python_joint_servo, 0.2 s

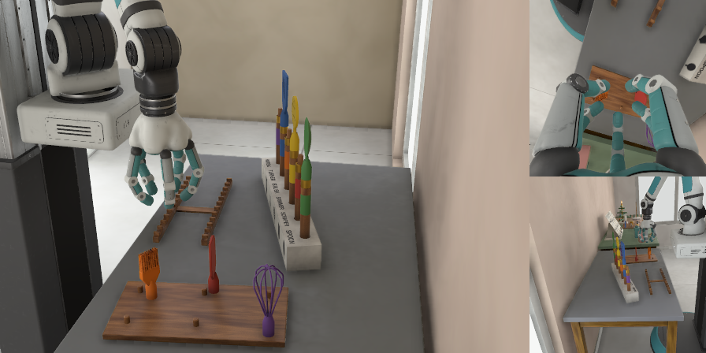R joints 41 4 140 1 36 -19, 312 -217 186, 1 1 -100, 92 -40 0, 49, tips 0 -33 146, 31 -10 146, 19 26 147, -19 26 147, -31 -10 146. Torso joints 663. Base. Camera 723 -1165 669, -22 89 -41, 97 24 0
arm.servo_j([0.722, 0.063, 2.443, 0.023, 0.635, -0.325])
arm.gripper.move(0.049)
arm.move_thumb(0.000, -0.033, 0.146)
arm.move_index(0.031, -0.010, 0.146)
arm.move_middle(0.019, 0.026, 0.147)
arm.move_ring(-0.019, 0.026, 0.147)
arm.move_little(-0.031, -0.010, 0.146)
torso.move(0.663)
base.move(0.000, 0.000, 0.000)

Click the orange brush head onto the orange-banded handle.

arm.servo_j([0.812, 0.183, 2.399, 0.003, 0.557, -0.321])
arm.move_middle(0.019, 0.027, 0.147)
